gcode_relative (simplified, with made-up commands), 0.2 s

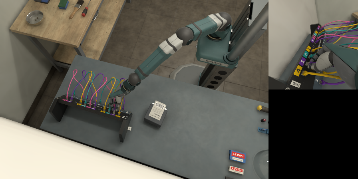R 550 686 984, -13 77 -62, 98 0 -20, 1, tips 13 35 125, 16 57 127, 7 45 62. Base. Camera 279 937 2090, 16 -34 -93, -95 -31 -5

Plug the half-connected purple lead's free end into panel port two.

G91 G1 X0.4 Y-0.5 Z0.0 A0.0 B0.0 C0.0 S0.0
M100 (thumb) -1.4 -16.7 3.6
M100 (index) -2.9 18.9 4.9
M100 (middle) 0.0 -1.0 6.0
